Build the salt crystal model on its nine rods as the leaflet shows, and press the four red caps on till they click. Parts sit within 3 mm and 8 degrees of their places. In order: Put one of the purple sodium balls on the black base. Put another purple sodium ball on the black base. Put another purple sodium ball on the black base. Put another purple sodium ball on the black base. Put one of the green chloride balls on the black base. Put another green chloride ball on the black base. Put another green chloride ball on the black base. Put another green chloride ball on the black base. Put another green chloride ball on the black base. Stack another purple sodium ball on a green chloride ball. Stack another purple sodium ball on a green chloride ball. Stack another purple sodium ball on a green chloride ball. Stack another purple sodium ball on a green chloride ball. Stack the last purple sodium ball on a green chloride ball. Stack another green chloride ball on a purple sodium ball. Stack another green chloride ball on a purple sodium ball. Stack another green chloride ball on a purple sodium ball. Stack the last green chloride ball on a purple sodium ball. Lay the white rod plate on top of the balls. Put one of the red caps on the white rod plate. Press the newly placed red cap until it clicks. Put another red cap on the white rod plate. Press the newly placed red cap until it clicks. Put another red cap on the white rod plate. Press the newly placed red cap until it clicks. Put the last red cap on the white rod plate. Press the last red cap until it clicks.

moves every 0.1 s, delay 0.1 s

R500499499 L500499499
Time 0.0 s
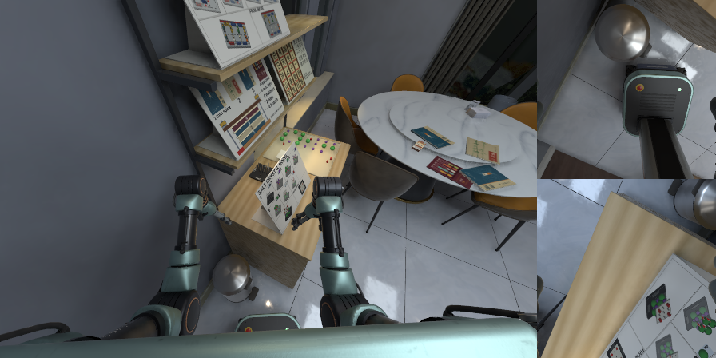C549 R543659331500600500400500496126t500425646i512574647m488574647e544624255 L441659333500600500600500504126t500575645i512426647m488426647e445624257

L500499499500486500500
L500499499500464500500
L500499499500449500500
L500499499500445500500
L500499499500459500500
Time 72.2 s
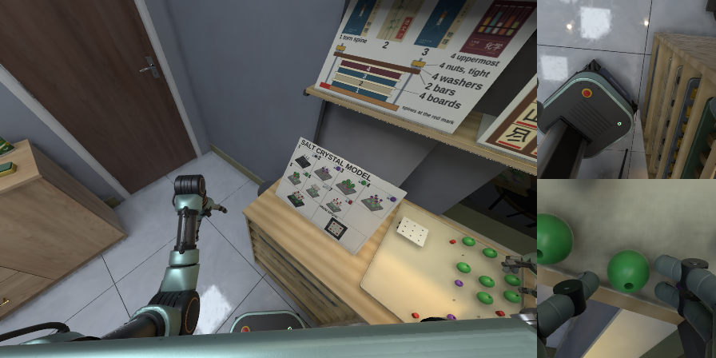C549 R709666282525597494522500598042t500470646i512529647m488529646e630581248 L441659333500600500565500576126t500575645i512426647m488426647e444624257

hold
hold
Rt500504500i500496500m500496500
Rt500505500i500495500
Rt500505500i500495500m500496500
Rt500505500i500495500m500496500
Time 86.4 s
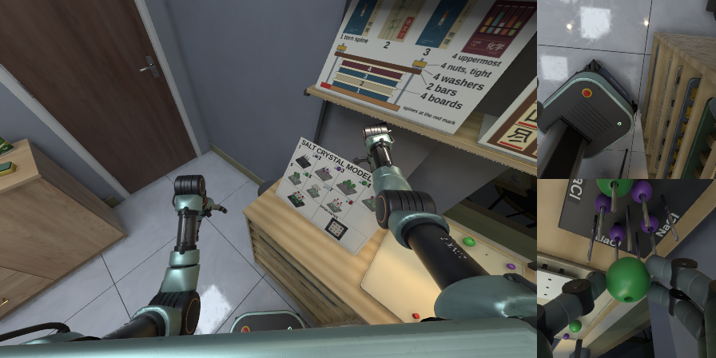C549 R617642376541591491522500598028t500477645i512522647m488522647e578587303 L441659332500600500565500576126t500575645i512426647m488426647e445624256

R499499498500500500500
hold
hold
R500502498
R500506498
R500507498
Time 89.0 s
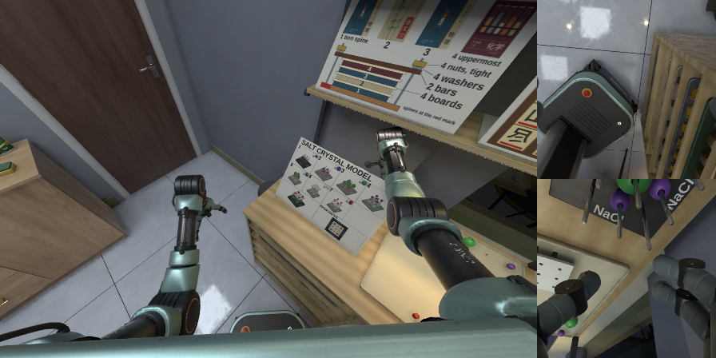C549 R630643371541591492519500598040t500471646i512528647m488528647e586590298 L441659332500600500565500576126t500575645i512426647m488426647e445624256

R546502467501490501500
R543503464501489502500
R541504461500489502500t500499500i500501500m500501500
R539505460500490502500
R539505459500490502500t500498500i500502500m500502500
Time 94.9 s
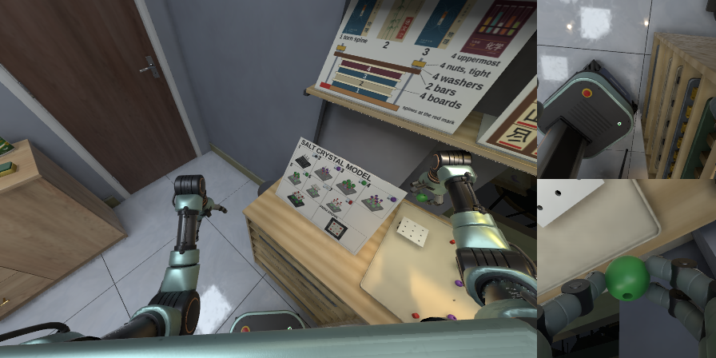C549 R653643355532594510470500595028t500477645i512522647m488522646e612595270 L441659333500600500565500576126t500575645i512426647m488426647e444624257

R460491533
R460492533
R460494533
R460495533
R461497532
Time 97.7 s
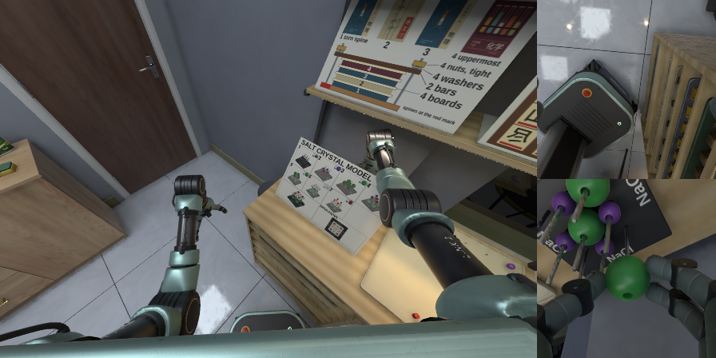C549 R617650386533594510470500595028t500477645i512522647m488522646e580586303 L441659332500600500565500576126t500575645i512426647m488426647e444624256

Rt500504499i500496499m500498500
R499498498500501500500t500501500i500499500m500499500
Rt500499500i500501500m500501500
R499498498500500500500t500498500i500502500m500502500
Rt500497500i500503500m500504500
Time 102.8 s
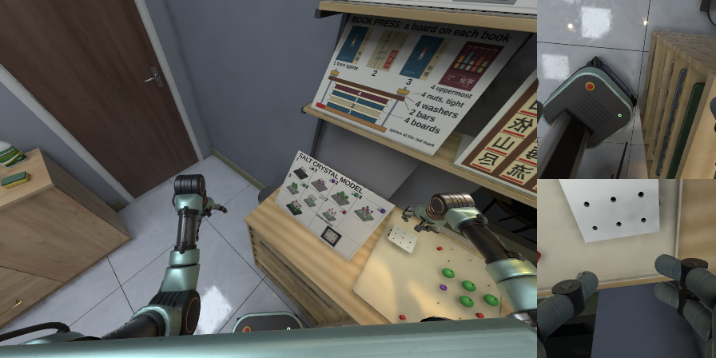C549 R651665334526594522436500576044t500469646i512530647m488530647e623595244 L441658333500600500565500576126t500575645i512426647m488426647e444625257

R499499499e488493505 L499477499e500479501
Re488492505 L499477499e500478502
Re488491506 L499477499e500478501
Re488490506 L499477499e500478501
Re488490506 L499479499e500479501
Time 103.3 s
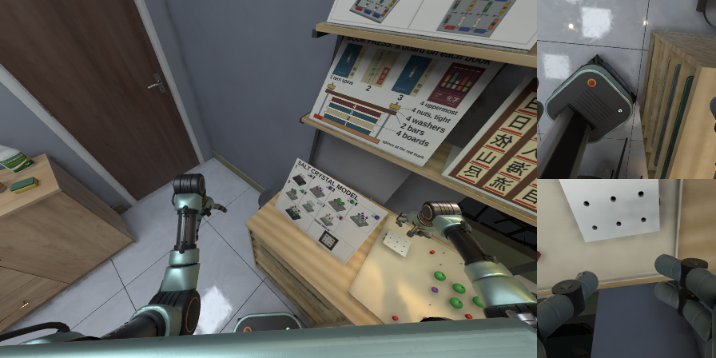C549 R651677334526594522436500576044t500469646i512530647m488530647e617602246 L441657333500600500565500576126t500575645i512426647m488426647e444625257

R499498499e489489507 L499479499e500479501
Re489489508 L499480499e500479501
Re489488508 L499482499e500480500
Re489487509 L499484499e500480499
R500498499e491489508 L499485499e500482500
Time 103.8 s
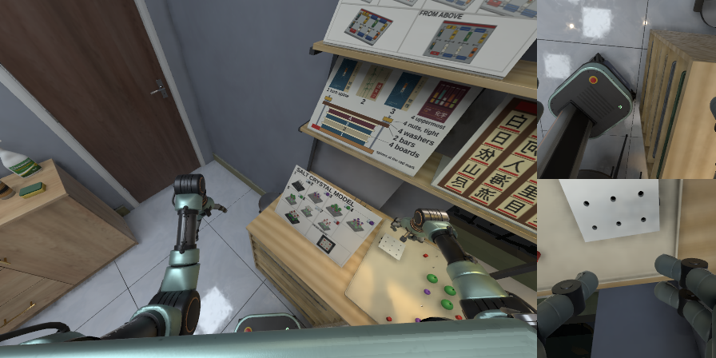C549 R651688334526594522435500576044t500469646i512530647m488530647e611607250 L441658333500600500565500576126t500575645i512426647m488426647e444625257

Re492490507 L499486499e500486501
Re494492506 L499488498e500488501
Re495493505 L499490498e500490501
L499492499e500493501
R499497498 L499493499e500494502
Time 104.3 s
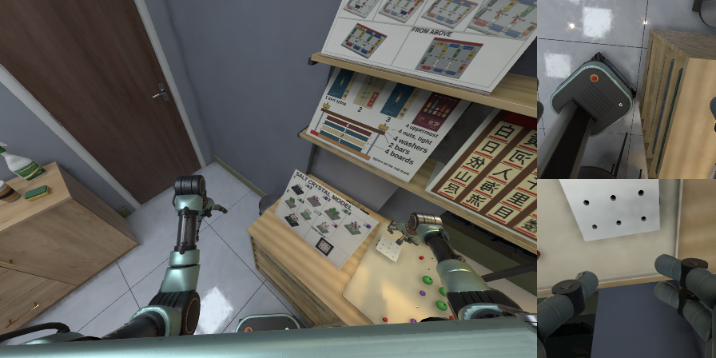C549 R651695334526594522435500576044t500469646i512530647m488530647e607609253 L441659332500600500565500576126t500575645i512426647m488426647e444624256

R499497499
hold
hold
hold
R498499493500499499500
R498500485500497499500
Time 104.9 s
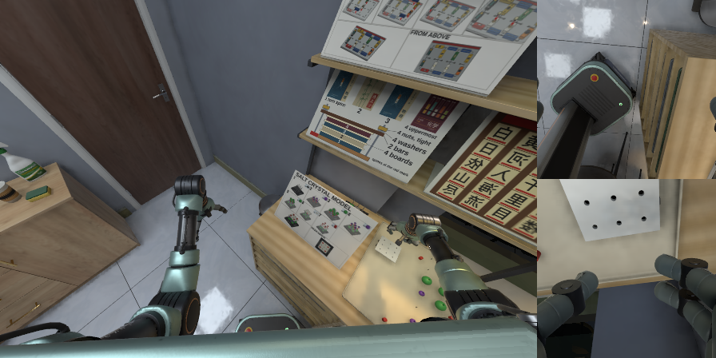C549 R651695334526594522435500576044t500469646i512530647m488530647e607609254 L441659333500600500565500576126t500575645i512426647m488426647e444624257

R497502474500494500500
R497503465501491500500
R496506454500489500500
R495507450500488500500t500499500i500501500m500501500
R495508447500488500500
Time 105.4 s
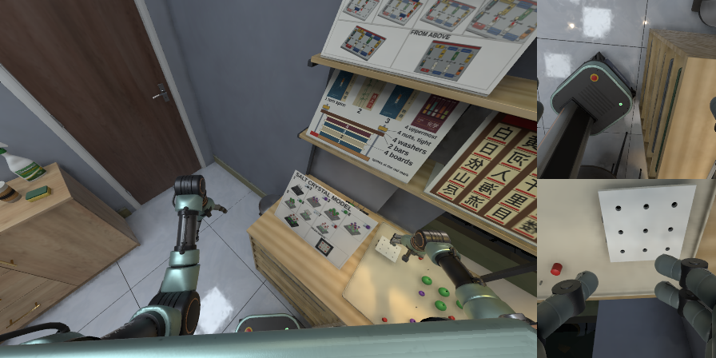C549 R650698319524594525426501568044t500469646i512530647m488530647e613606237 L441659332500600500565500576126t500575645i512426647m488426647e444624257

R495508446500487501500t500498500i500502500m500502500
R496507446500487501500t500499500
R498506446500487500500t500499500
R501505447500487500500t500499500
R502503447500487500500
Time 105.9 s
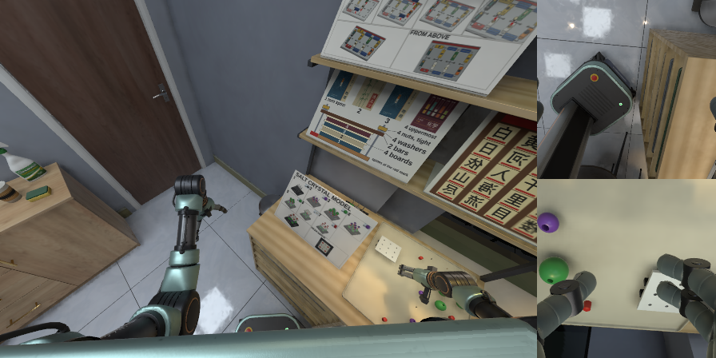C549 R648702290517594530412501548047t500468646i512531647m488532647e621593217 L441659333500600500565500576126t500575645i512426647m488426647e444624257

R504502447500487501500
R505501450500488501500t500499500i500501500m500501500
R506500459500492500500
R504499469500495500500
R503499475500496500500
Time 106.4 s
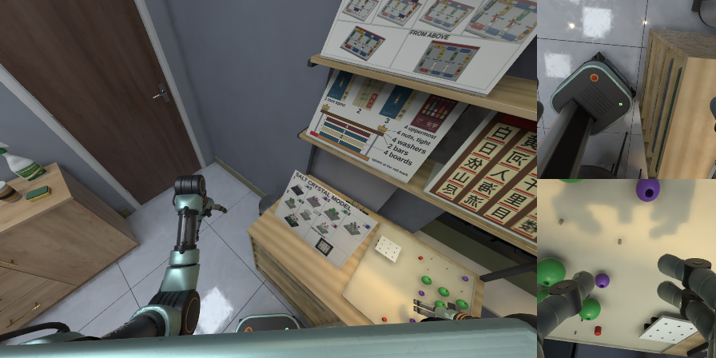C549 R650704264510594533404500528049t500467646i512532647m488532647e625581208 L441659333500600500565500576126t500575645i512426647m488426647e444624257

R504499477500497500500
R504500475500497500500
R504502474
R504505474500499499500
R502508481
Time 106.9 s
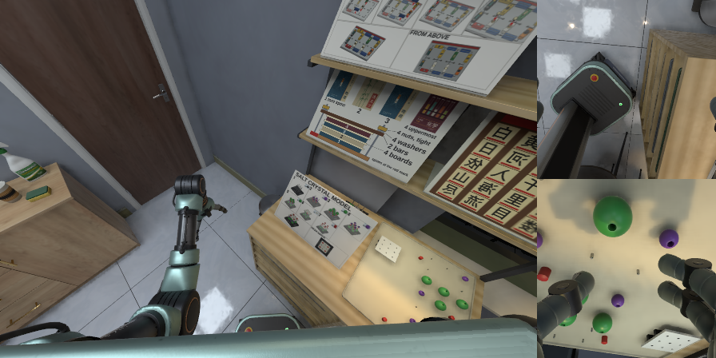C549 R653705251508594533403500523049t500466646i512532647m488532647e625578204 L441659333500600500565500576126t500575645i512426647m488426647e444624257

R501510489
R500506496
hold
hold
R499499499
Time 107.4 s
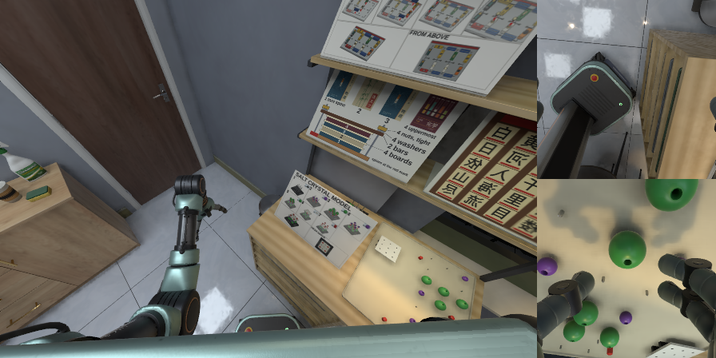C549 R653708246508594533403500523049t500466646i512532647m488532647e622582202 L441659333500600500565500576126t500575645i512426647m488426647e444624257

hold
R499500499
R500505500
R500511500t500501500i500499500m500499500
R499514499t500504499i500496499m500497499
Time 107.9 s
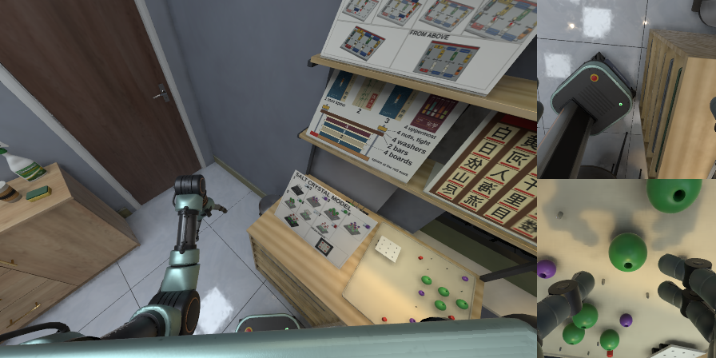C549 R654710246508594533403500522049t500466646i512532647m488532647e621584202 L441659333500600500565500576126t500575645i512426647m488426647e444624257

R499514498t500503500i500497500m500497500
R499512498t500503500i500497500
R499510499t500500501i500499500m500501500
Rt500501500m500499500
R499501499
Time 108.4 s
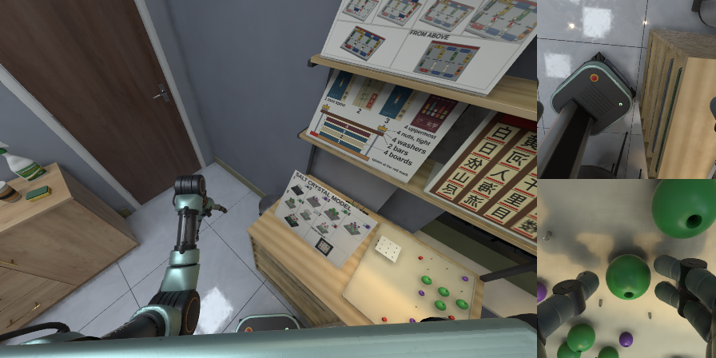C549 R653718246508594533403500523043t500470646i512529647m488530646e615593204 L441659333500600500565500576126t500575645i512426647m488426647e444624257

R500499499
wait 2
Rt500505500i500495500m500495500
hold
Rt500505500i500495500
Rt500505500i500495500m500496500
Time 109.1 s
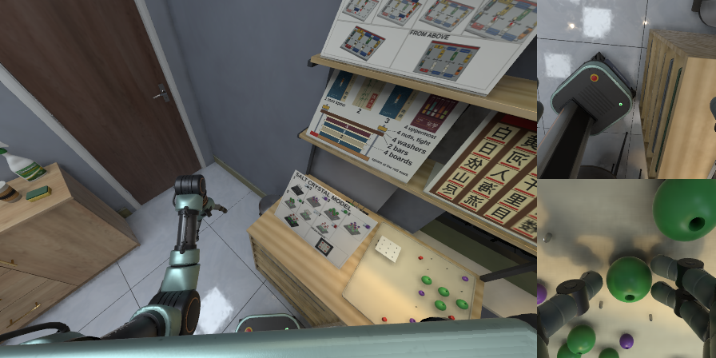C549 R654718246508594533403500523035t500474645i512525647m488526646e615594204 L441659333500600500565500576126t500575645i512426647m488426647e444624257

Rt500505500i500495500m500496500
Rt500499500i500499500m500496500
Rt500502499i500498499m500499500
Rt500506498i500495498m500497499
Rt500507498i500496499
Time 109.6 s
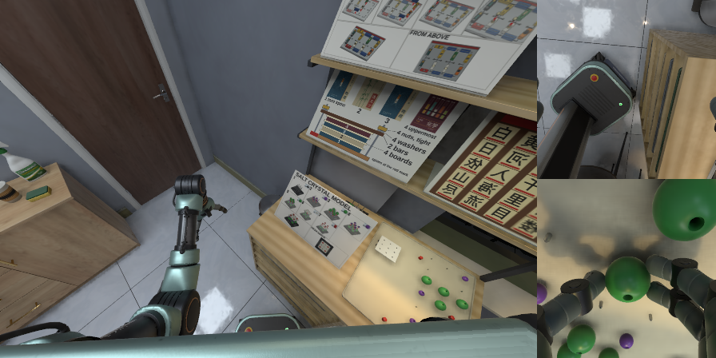C549 R654718246508594533403500523030t500476646i512523647m488523647e615594204 L441659333500600500565500576126t500575645i512426647m488426647e444624257

Ri500496499
R499498499m500497499
R499495499
R499490499
R499483499
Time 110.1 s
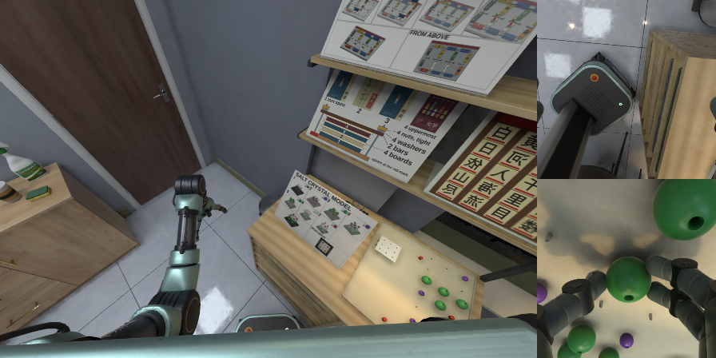C549 R654717245508594533403500523029t500477645i512522647m488523646e615593204 L441659333500600500565500576126t500575645i512426647m488426647e444624257

R499478501
R496475505
R493475510
R491482515501499501500
R491490517
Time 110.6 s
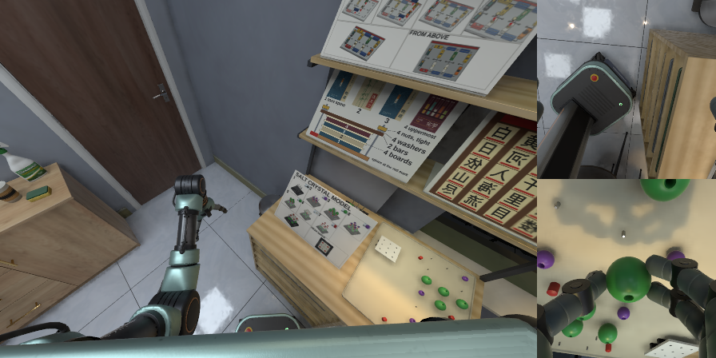C549 R652706248508594533403501523029t500477645i512522647m488523646e624579203 L441659333500600500565500576126t500575645i512426647m488426647e444624257

R491493518500500500500
R491494518
R490494520 L499499499
R489494521
R488494524
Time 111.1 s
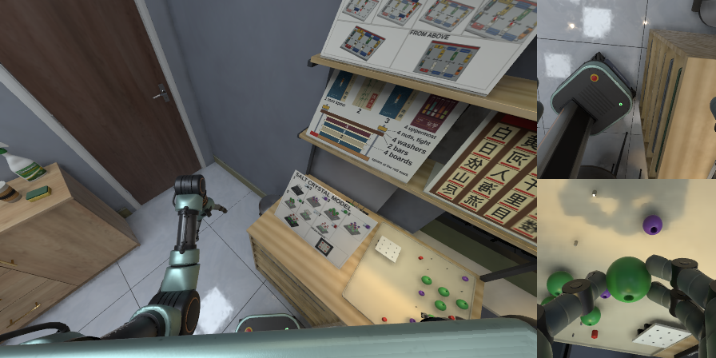C549 R648702258507594533402500522029t500477645i512522647m488523646e627576207 L441659333500600500565500576126t500575645i512426647m488426647e444624257

R488494524
R488493530
R487491542
R488491549
R490492551
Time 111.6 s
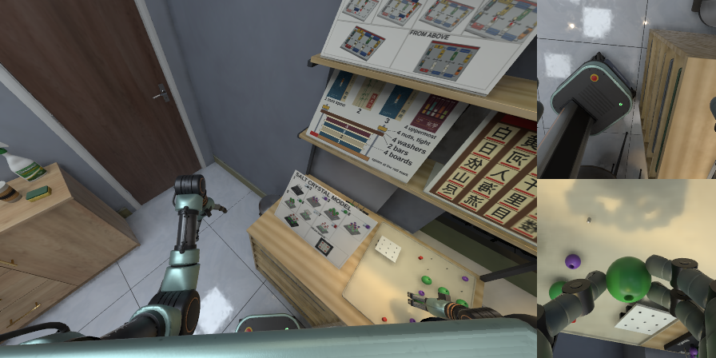C549 R642699275508594534402500522029t500477645i512522647m488523646e628578212 L441659333500600500565500576126t500575645i512426647m488426647e444624257

R493492552
R496492552
R498493551
R500493551
R500493553
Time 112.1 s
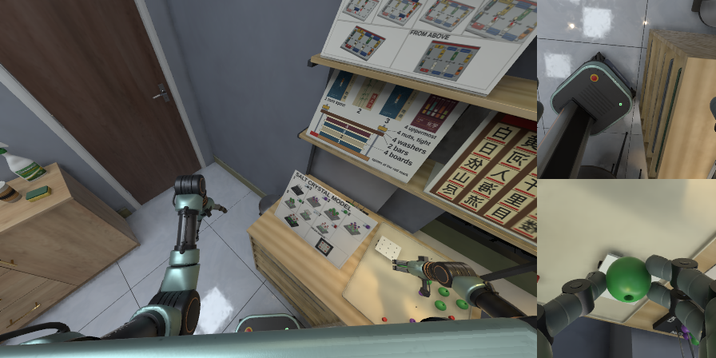C549 R639696303507594533402500522028t500477645i512522647m488523646e623593221 L441659333500600500565500576126t500575645i512426647m488426647e444624257

R499494552
R496493552
R493493551
R488493550
R482493549
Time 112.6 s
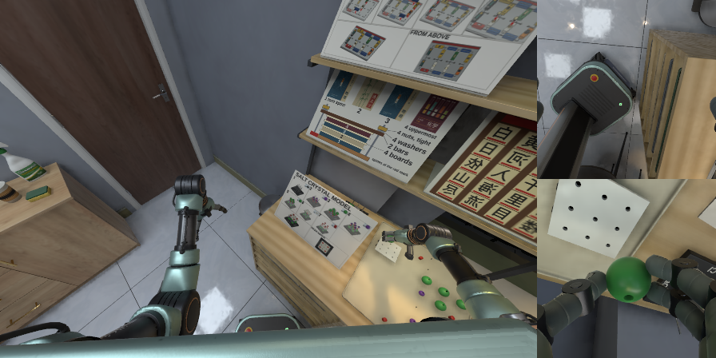C549 R638693332507594533402500522028t500477645i512522647m488523646e611607243 L441659333500600500565500576126t500575645i512426647m488426647e444624257

R476493546
R470493543
R469495537
R472497532
R477500525
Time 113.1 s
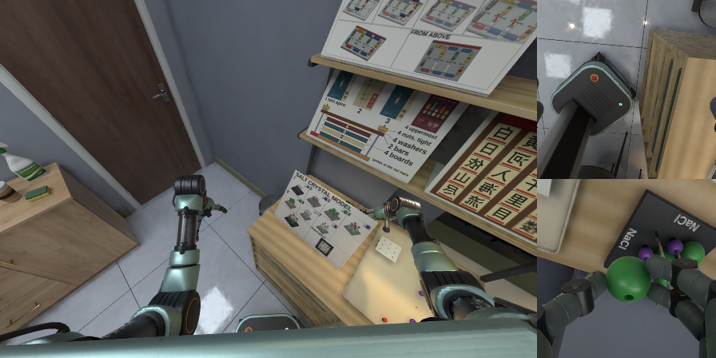C549 R626691357507594533402500522028t500477645i512522647m488523646e598611265 L441659332500600500565500576126t500575645i512426647m488426647e444624256

R486503514
R492504506
R497501501
hold
hold
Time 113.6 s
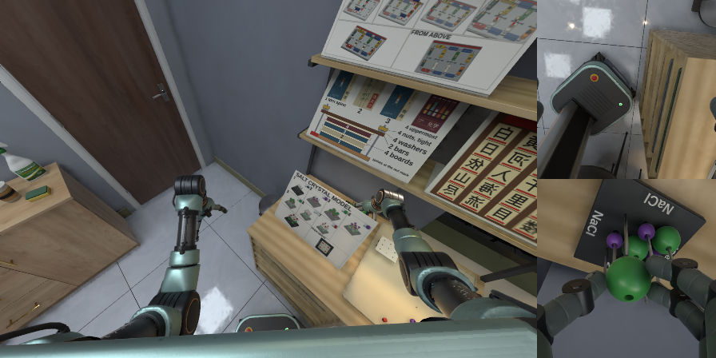C549 R619692365507594533402500522028t500477645i512522647m488523646e591610274 L441659332500600500565500576126t500575645i512426647m488426647e444624256

R499499499
R499503499
R499507499
R500508498
R499506498
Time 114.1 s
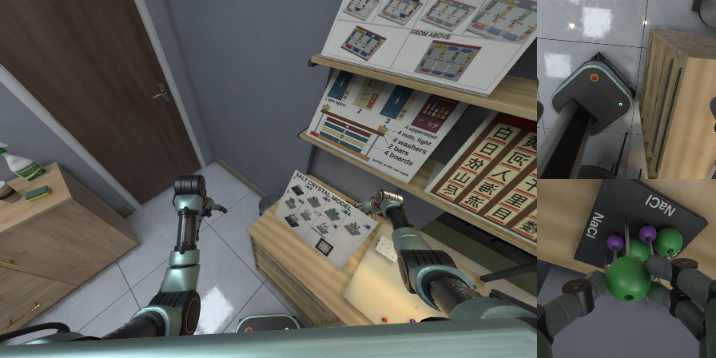C549 R619694365507594533402500522028t500477645i512522647m488523646e590609275 L441659332500600500565500576126t500575645i512426647m488426647e444624256

R499507499
R499508499
R499504499
Rt500504499i500497499
Rt500501500i500499500m500499500
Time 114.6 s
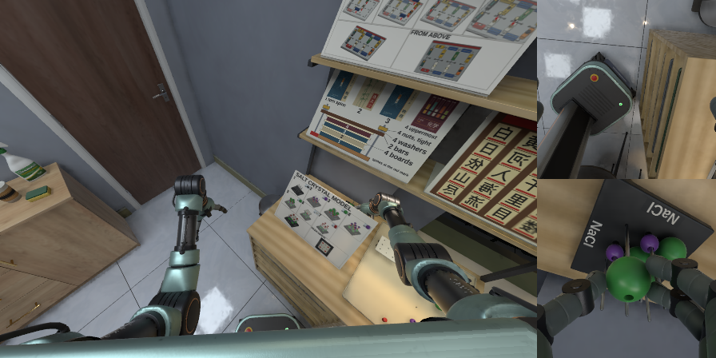C549 R619698365507594533402500522028t500477645i512522647m488523646e589608279 L441659332500600500565500576126t500575645i512426647m488426647e444624256

R500499498t500499500i500501500m500501500
Rt500498500i500502500m500502500
Rt500497500i500504500m500504500
Rt500497500
Rt500497500i500503500
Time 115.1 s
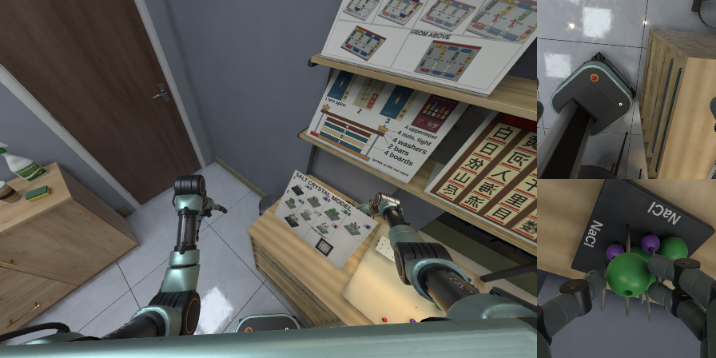C549 R619699365507594533402500522033t500475646i512525647m488525647e589608279 L441659332500600500565500576126t500575645i512426647m488426647e444624256

hold
R499496498
R500490497
R503484494
R511484483501501500500
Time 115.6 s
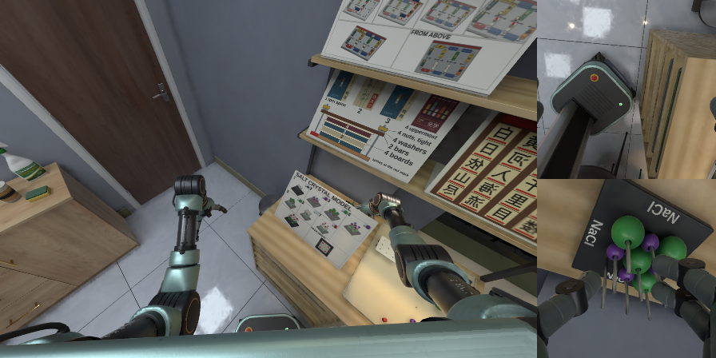C549 R619697365507594533402500522039t500472646i512528647m488527647e590608277 L441659332500600500565500576126t500575645i512426647m488426647e444624256

R520489470501503500500t500499500m500501500
R527494460501506500500
R530498456501509500500t500499500i500501500m500501500
R529500452502513500500
R524500452503515499500t500499500i500501500m500501500
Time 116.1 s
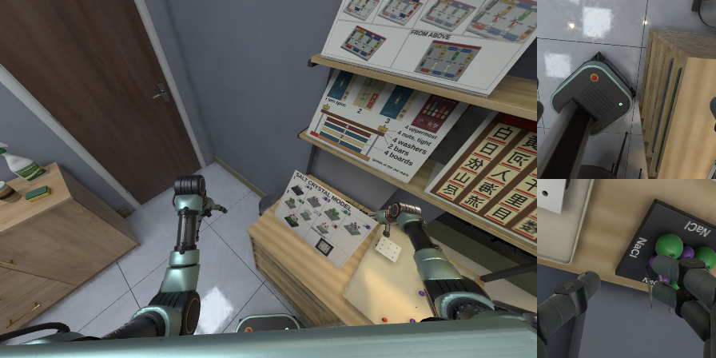C549 R631693349511594534405500531040t500471646i512528647m488528647e601612257 L441659332500600500565500576126t500575645i512426647m488426647e444624257

R519502449502515499500i500501500
R513503447502515499500t500499500i500501500m500502500
R507504445502515499500t500499500
R503505445502515499500t500499500i500501500
R499506444502516499500t500499500i500501500
